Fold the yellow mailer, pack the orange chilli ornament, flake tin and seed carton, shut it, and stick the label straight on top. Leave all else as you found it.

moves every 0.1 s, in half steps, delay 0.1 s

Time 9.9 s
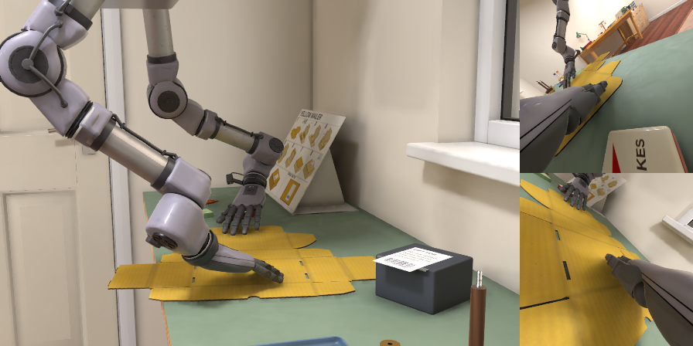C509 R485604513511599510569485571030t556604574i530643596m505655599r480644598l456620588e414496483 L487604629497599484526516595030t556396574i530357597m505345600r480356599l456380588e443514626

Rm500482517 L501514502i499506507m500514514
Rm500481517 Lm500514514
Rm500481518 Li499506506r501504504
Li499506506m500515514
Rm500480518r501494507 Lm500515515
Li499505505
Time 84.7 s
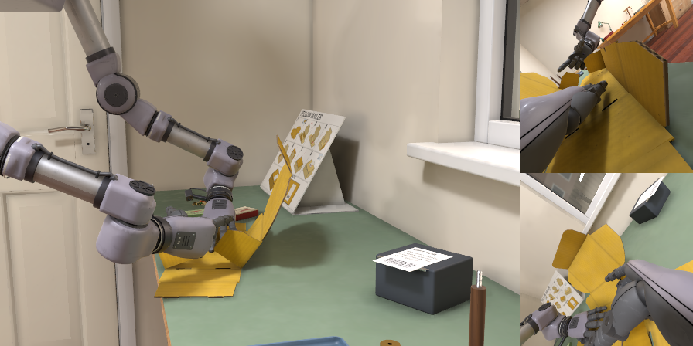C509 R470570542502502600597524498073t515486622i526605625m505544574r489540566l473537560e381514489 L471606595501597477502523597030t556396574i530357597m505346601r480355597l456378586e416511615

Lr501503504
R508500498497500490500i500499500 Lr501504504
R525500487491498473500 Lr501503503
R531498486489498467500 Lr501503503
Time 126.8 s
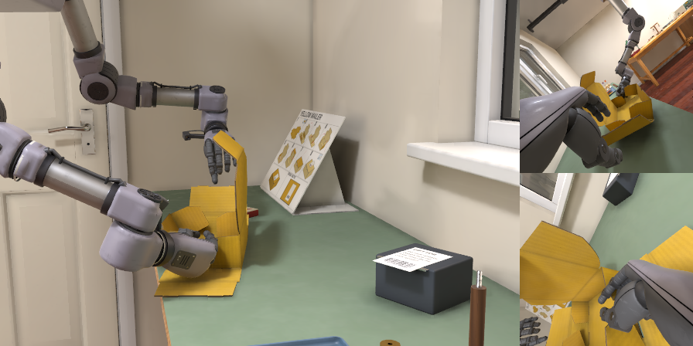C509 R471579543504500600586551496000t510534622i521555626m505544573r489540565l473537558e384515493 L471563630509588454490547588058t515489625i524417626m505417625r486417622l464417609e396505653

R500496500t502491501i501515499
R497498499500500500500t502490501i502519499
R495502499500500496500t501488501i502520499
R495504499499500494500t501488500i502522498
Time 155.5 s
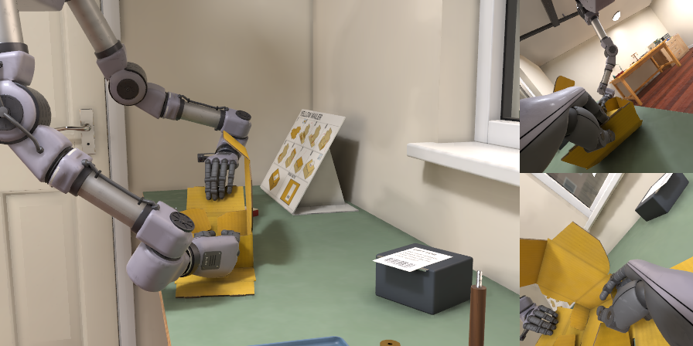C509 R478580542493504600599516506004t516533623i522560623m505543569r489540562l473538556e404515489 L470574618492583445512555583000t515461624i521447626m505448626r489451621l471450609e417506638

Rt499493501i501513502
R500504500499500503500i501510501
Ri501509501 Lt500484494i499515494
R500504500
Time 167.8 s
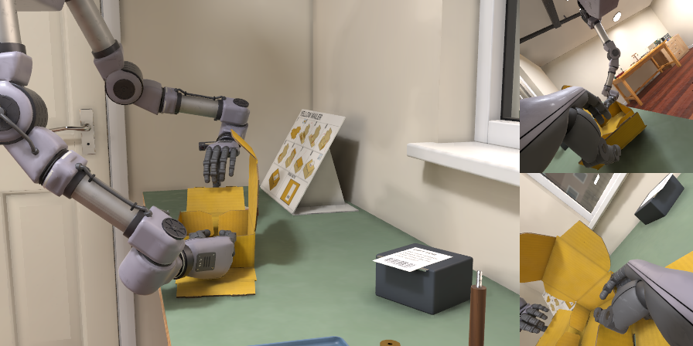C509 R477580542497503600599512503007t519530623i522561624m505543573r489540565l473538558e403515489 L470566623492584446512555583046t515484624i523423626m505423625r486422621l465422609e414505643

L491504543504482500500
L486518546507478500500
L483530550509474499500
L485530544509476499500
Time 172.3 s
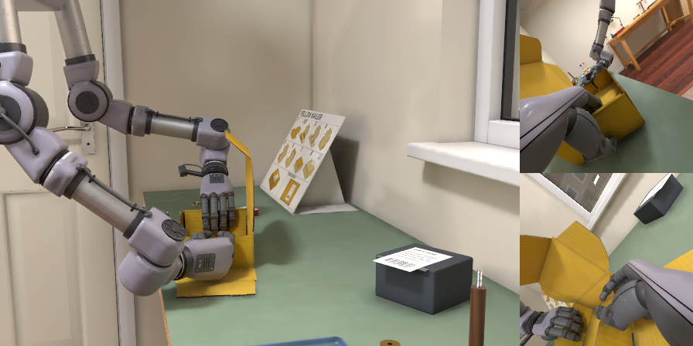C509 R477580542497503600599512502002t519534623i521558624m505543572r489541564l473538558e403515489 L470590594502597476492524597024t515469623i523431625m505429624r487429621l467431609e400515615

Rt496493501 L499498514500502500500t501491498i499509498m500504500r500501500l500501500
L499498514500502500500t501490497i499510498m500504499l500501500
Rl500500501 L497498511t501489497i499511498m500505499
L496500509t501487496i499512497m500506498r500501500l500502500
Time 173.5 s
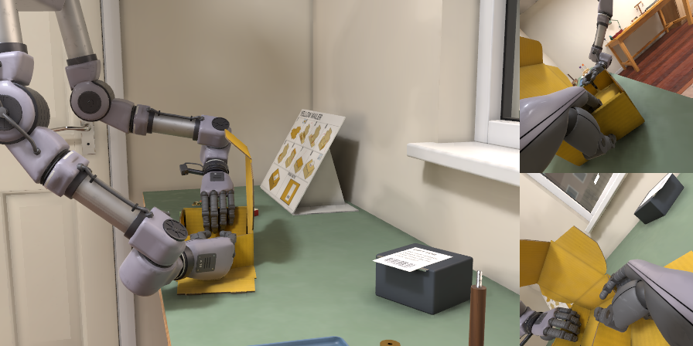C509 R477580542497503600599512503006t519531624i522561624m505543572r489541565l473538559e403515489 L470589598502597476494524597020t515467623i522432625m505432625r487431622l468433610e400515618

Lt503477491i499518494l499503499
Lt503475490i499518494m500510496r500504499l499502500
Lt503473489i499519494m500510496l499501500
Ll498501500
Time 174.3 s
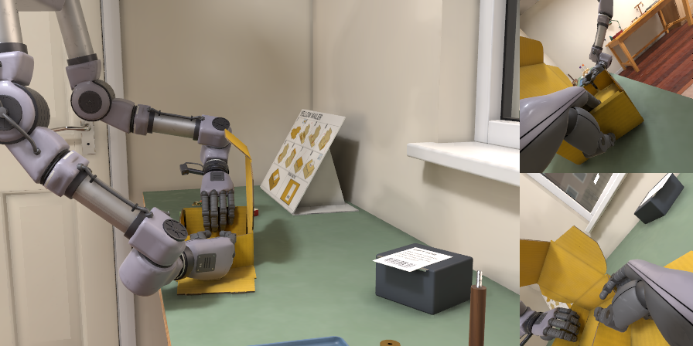C509 R477580542497503600599512503006t519531624i522561624m505543572r489541565l473538559e403515489 L470589598502597476494525597012t515464623i522437625m505437624r488435621l468435609e400515618

Lt504470485l498502500
Lt505469484i499518493m500509497r500502500l500501500
Lt505469484i499516494l500501500
Lt505471485
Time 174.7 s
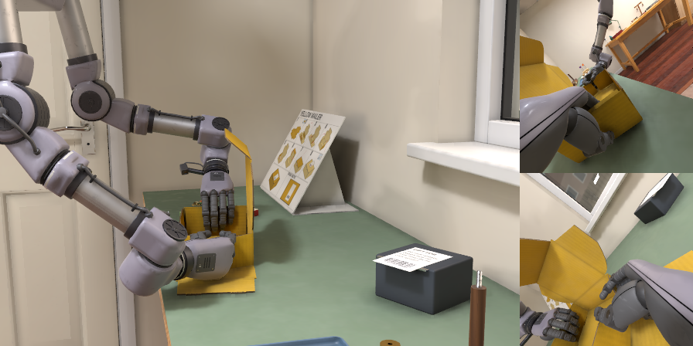C509 R477580542497503600599512503005t519532624i522561624m505543572r489541565l473538559e403515489 L470589599502597476494524597004t515461622i521442623m505441623r488437620l468436609e400515618

R496498500 Li499516494m500507497r500502500
R496486500
R498480497503500505500 Lt505471485i499517493m500509497
R503478493506500510500
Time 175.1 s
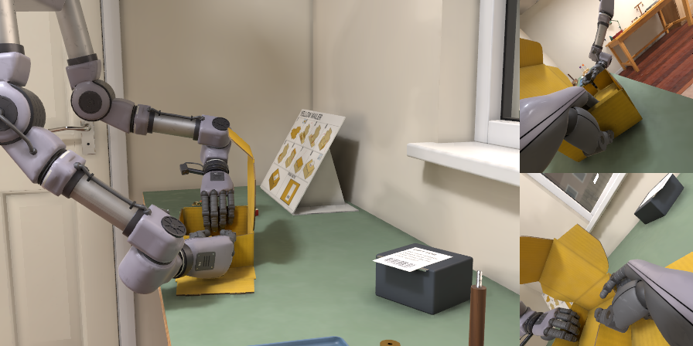C509 R476579542497503600599513503010t516529624i522564625m505543572r489541565l473538559e401515489 L470589598502597475494525597004t514460622i521442624m505441623r488439620l468436609e400515618

R508486486510500520500t500498500i500502500m500500502r500499501l500500501 Lt505471485i499518492r500503500
R509492483513500525500t500499500
R509498480514500527500
R509502483512500523500 Lm500510496r500504499l499501500
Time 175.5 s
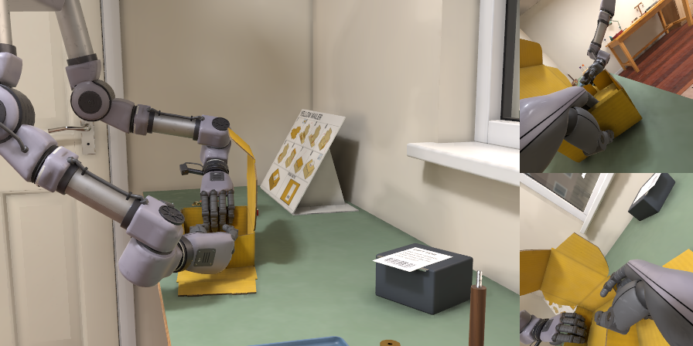C509 R477576540497497600597525504013t515526624i522567625m505543574r489540565l473538559e398515487 L470589598502597475494525597004t515460622i521441624m505441624r488439621l468436609e401515618

R503512486508500516500
R498522492
R495528496
R496528498
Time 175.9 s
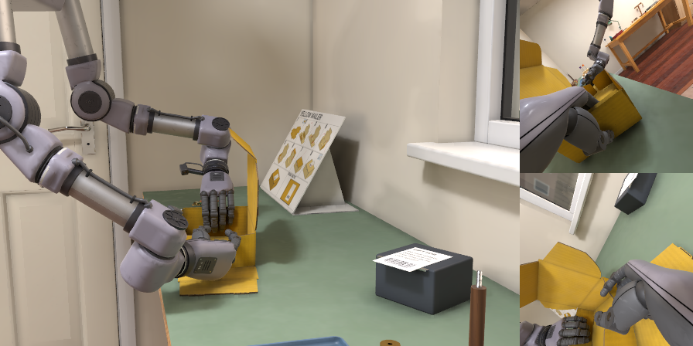C509 R478578537498490599593536506014t515526624i522567625m505543574r489540566l473538560e402515486 L470589598502597475494525597004t515460622i521441624m505441624r488440621l468436609e400515618

R499520498500500500500 L500500507
L499500514
R492516495 L498498520
Ri500505502 L498498524t505472486m500511495r500505498l500502500
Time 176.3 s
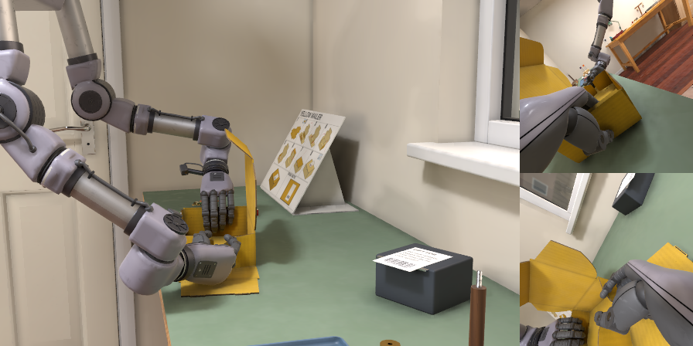C509 R479580537500493600593536503012t515526624i522563624m505543574r489540566l473538560e402515487 L470589598502597475494525597003t515459622i522441624m505441624r488439621l468436609e401514619

Ri501506502 L498498524
Ri501507502 Lt505470483i498521491m500511495r500505498l500502500
Ri501508502l500499500
Ri501509502
hold
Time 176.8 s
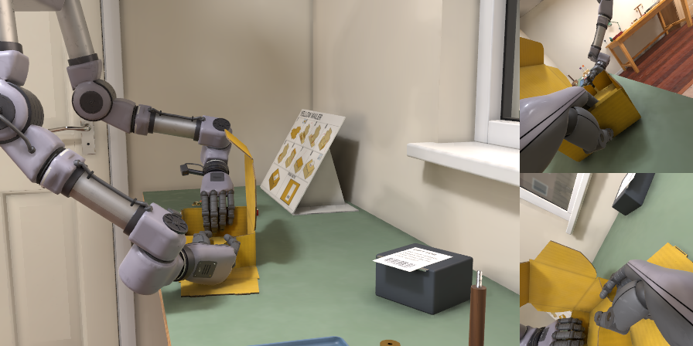C509 R479580537500493600593536503012t515526624i522563625m505543574r489540566l473537559e402515487 L470590599502597475494525597003t515457622i522439625m505438625r488438622l468435609e401514619

Ri501510502
Ri501511502
Rl500501500
Ri501512501 L498496520
L498500513
Ri501513501 L499506505
R494514494i501513502 L498510497500496500500
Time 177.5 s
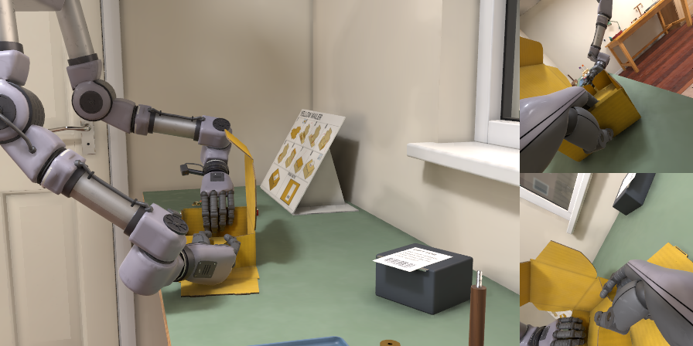C509 R478580537499493600594535503012t515526624i522564625m505543574r489540566l473538559e402515487 L470590599502597475494525597003t515457622i522439625m505439625r488438622l468435609e401515619

R494510494i501514502 L498510489
R497494490i501515502 L500510488500496500500
R500474484 Li498520492m500510496r500504499
R504454472i501512502
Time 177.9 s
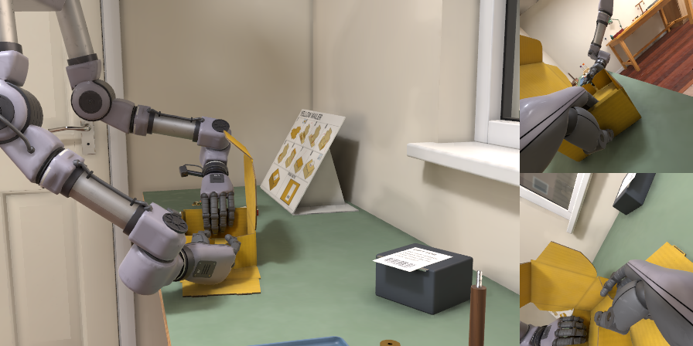C509 R478579536498493600593536504017t515526624i523572626m505543574r489540566l473538559e402515486 L470590598502597476493525597003t515458622i522440625m505440624r488439621l468436609e401515618

R506442459i500495500
R501440436i499490499
R499442426i499490499
R500462446i500494499
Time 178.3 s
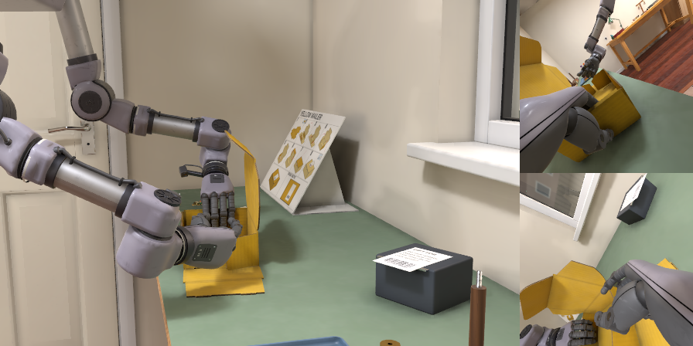C509 R479567526498491600593536505016t515526624i523571626m505543574r489540566l473538559e394514478 L470590598502597476492525597003t515458622i522440625m505440625r488439621l468436609e401515618

R500484477
hold
hold
hold
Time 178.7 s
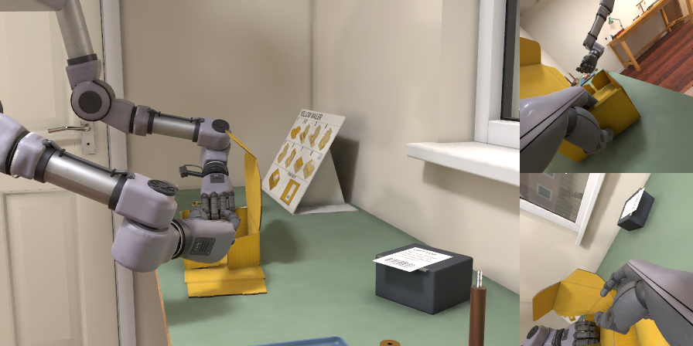C509 R479564521498490599593536506014t515526624i522567626m505543574r489540566l473538559e392512472 L470590598502597475492525597003t515458622i522440625m505439625r488439621l468436609e401515618

hold
R499500498
R498500497
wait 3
Rt500499500i500501500
Rt500492501i501510502
Rt500479502i502524502
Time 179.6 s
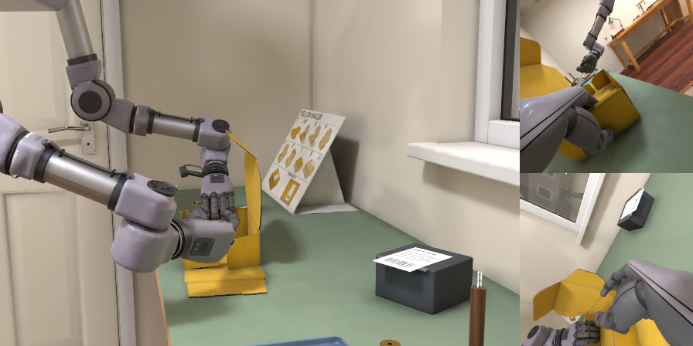C509 R479564521498490599593536506014t515526624i522567626m505543574r489540566l473538559e392512472 L470590598502597475492525597003t515458622i522440625m505439625r488439621l468436609e401515618

Rt500469500i503529501 Lt505470482l499502500
Rt500470497i503528497
Ll499502500
Rt500490498 Ll499502500
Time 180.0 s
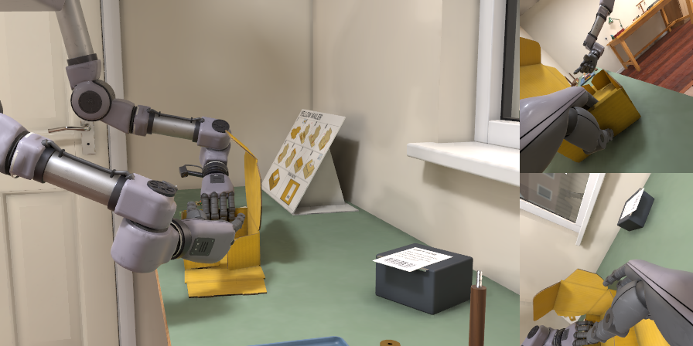C509 R479564521498490599593536506058t515497625i525597627m505543574r489540566l473538559e392512472 L470590598502597475492525597003t515457622i522440625m505439625r488439621l468436609e401515618

Lm500509497l499502500
Ll499502499
R501504497495494491500t500509502i500497501 Ll499503499
R504512491484482474500t500512501i499494501 Ll499502500
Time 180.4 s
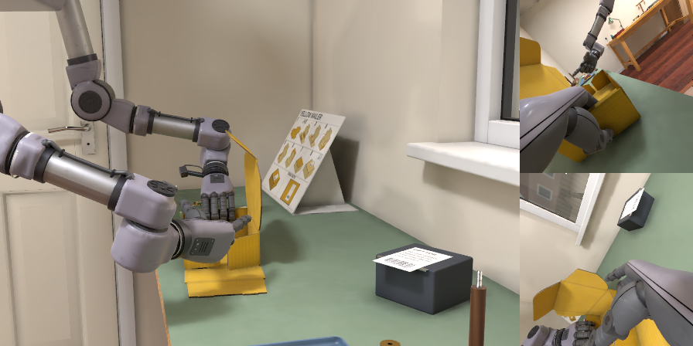C509 R479564521498490599593536506071t515488623i526605625m505543574r489540566l473538559e392512472 L470590598503597475492525597003t515457622i522440625m505439625r488439621l469437609e401515618

R508518486475472459500t500514501i499490501 Ll499501500
R509520483472468454500t500512496i499490500 Ll499501500
R505520485472468454500t500511491i499490498 Ll499502500
R505518485472468454500t500510487i499490493 Ll499502500
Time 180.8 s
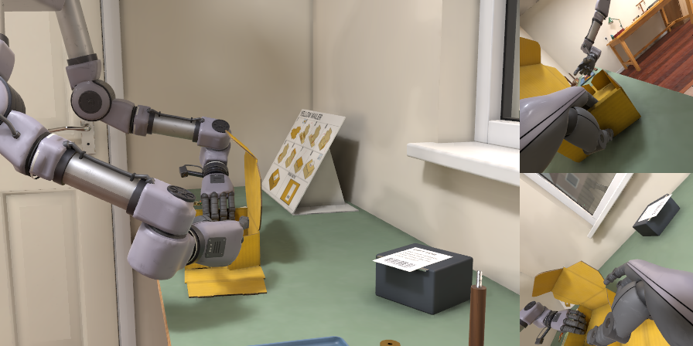C509 R479568519481507598597514518051t515503624i525595626m505543574r489540566l473538559e402511472 L470591598502597475492525597003t515457622i522440625m505439625r488439621l468436609e401515618

R506518487470468455500t500510487i499490489 Ll499502500
R506518487469468453500t500504493i499490486 Ll499502499
R503520489471468452500t500504496i499491490 Ll499502499
R502520487471468452500t500503499i500496495 Ll498502500
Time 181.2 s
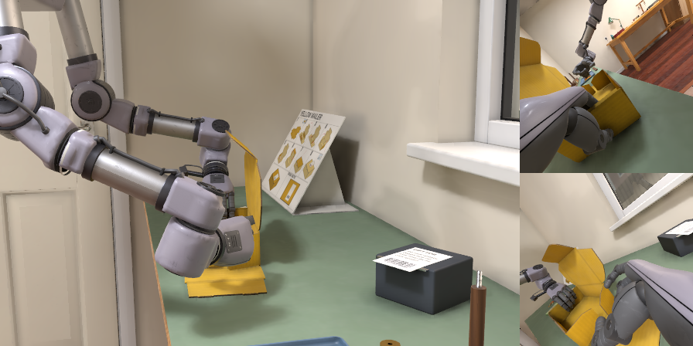C509 R480573516467535587591488539031t515515610i524580615m505543574r489540566l473538559e412510472 L470591598503597475492525597003t515457622i522440625m505439625r488439621l469437609e401515618

R502520487471468452500t500501500i500499500 Ll498500500
R502518487472468454500t500502500i500498500 Ll498501500
R501520490472468454500 Ll498502500
R501520490470470455500 Ll498501500
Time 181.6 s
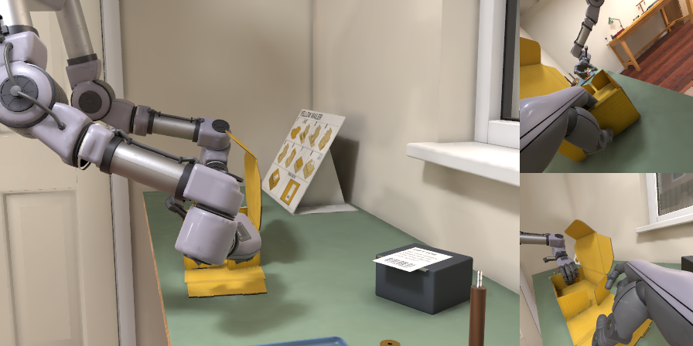C509 R480578513466564569572470563027t515517609i524576610m505543574r489540566l473538559e416510474 L470591598502597475492525597003t515457622i522440625m505439625r488439621l468436609e401515618

R499520491469470453500 Ll498501500
R498520489471468452500 Ll498502500
R498522489472468454500 Ll498502500
R496524489472468454500 Ll498502500
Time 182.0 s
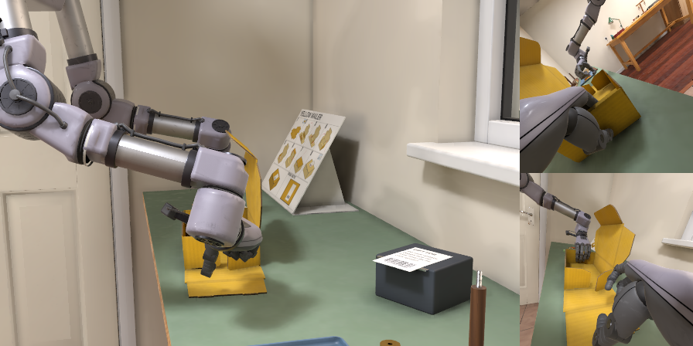C509 R481583511478585547545466583025t515518609i523574610m505543574r489540566l473538559e414511476 L470591598502597475492525597003t515457622i522440625m505439625r488439621l468436609e401515618

R496524489472468454500 Ll498502500
R496522489470470455500 Ll498502500
R497518490476476463500 Ll498502500
R497510495488486479500 Ll498502500
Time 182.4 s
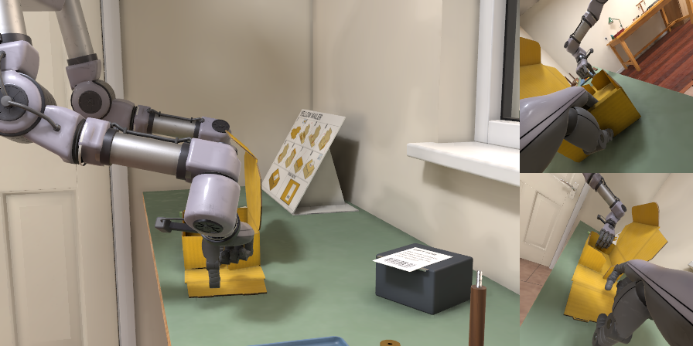C509 R481588507501597525514475596025t515518609i523574610m505543574r489540566l473538559e409513479 L470591598502597475492525597003t515457622i522440625m505439625r488439621l468436609e401515618

Ll498502499
Ll498502499
Ll498502500
R501506502 Ll498500500
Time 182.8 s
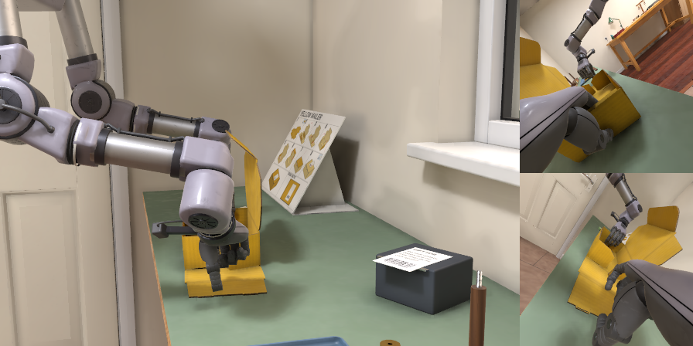C509 R481590507508598520506479598025t515518609i523574610m505543574r489540566l473538559e407513480 L470591598502597475492525597003t515457622i522440625m505439625r488439621l468436609e401515618

R502520503 Ll498501500
R501530506500498500500 Ll498502500
R501534506 Ll498501500
R501526509500498500500 Ll498501500
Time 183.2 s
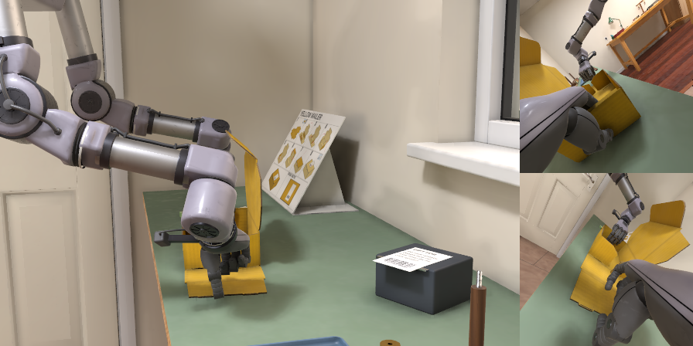C509 R481594508508598521505479598025t515518609i523574610m505543574r489540566l473538559e410513482 L470591598502597475492525597003t515457622i522440625m505439625r488439621l468436609e401515618

R500514512 Ll498502500
R498508515 Lr500503499l498502500
R495508519 Ll497501500
R494506520 Ll498502500
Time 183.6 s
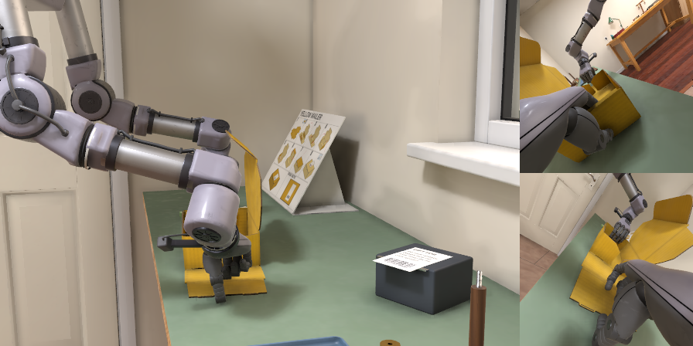C509 R482596510508598520504480598026t515518608i523574610m505543574r489540566l473538559e412513484 L470591598502597475492525597003t515457622i522440625m505439625r488439621l468436609e401515618

R494506520 Ll497502500
R494502518505500501500 Ll497502500
R492492514510500501500 Lm500509496l497502500
R493484511516500500500t502505501 Ll497502500
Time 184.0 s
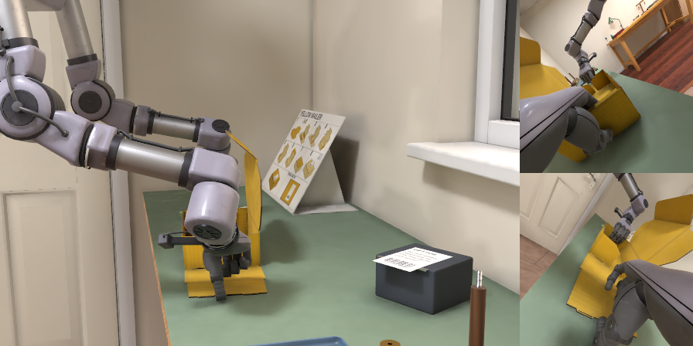C509 R482595512508598520504480598029t514514609i523574610m505543574r489540566l473538559e411514486 L470591598502597476492525597003t515458622i522440625m505440625r488439621l468436609e401515618

R496476509519500500500t502507500 Ll497502500
R498468508522500501500t503509499 Ll497502499
R496462512525500499500t502510498 Ll497502499
R494454518528502500500t503511497 Ll497502500
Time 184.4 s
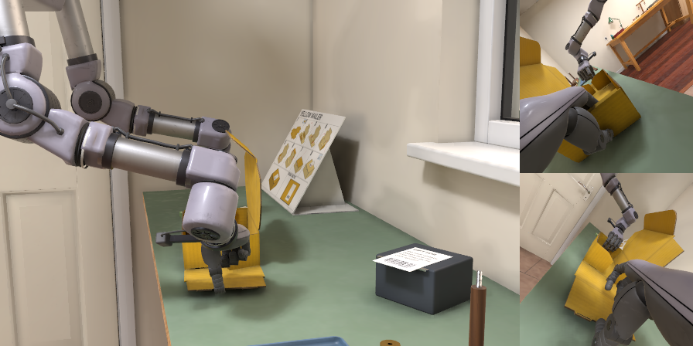C509 R481590512508595531504468595031t514512611i523574610m505543574r489540566l473538559e411513482 L470591598502597476492525597003t515458622i522440625m505440625r488439621l468437609e401515618

R495448526528502500500t503512496 Ll497500500
R493446535526500501500t503513497 Lt506470483l497500500
R490450538521500499500t503511498 Ll497501500
R490452541516500500500t501505500 Lt506469482l497501500
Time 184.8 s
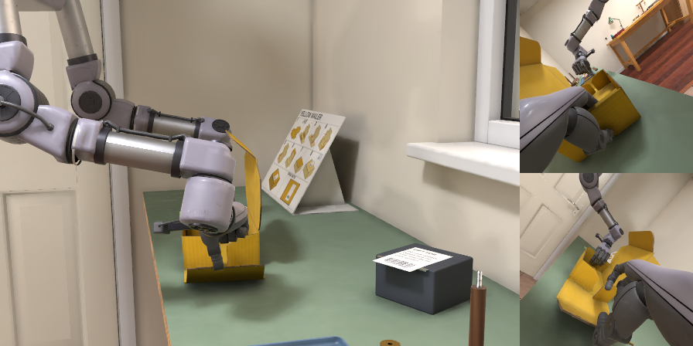C509 R481579518509588547504453588021t516523607i523574610m505543574r489540566l473538559e408513478 L470591598502597475492525597003t515458622i522440625m505440625r488439621l468436609e401515618

R493454542512500500500t499496501 Ll497501500
R491460547510500501500t498493502 Ll497501500
R492464552 Ll497501500
R493474542 Ll497501500
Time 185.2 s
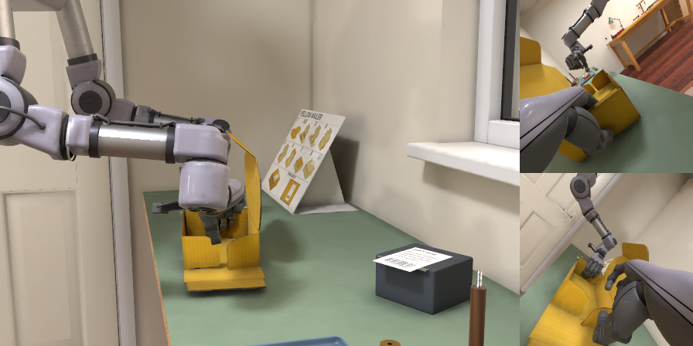C509 R479570527509584553504446584023t516521608i523574610m505543574r489540566l473538559e403514480 L470591598502597475492525597003t515458622i522440625m505440625r488439621l468436609e401515618

R498482520500500500500 Ll497501500
R501492483497500499500 Ll497501500
R506502440496500500500 Ll497501500
R510514412494500501500 Ll497501500
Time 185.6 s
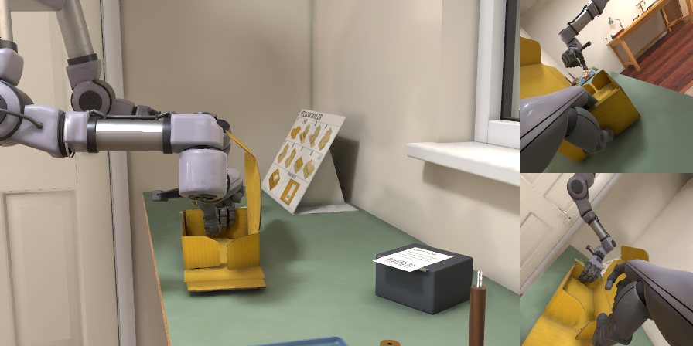C509 R479567529509585553504447585025t516519609i523574610m505543574r489540566l473538559e401514482 L470591598502597475492525597003t515458622i522440625m505440625r488439621l468436609e401515618

R514528403493500500500 Ll497501500
R512542416493500500500 Ll497501500
R509556429493500500500 Ll497501500
R507554449494500501500 Ll497501500
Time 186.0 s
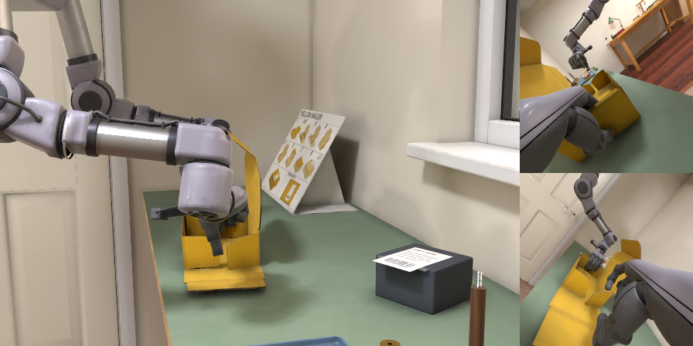C509 R481574511509587549504451587025t516519609i523574610m505543574r489540566l473538559e406511471 L470591598503597475492525597003t515458622i522440625m505440625r488439621l468436609e401515618

R503532475496500500500 Ll497501500
Ll497501500
Ll497501500
Ll496501500
R498510501493500500500 Ll496501500
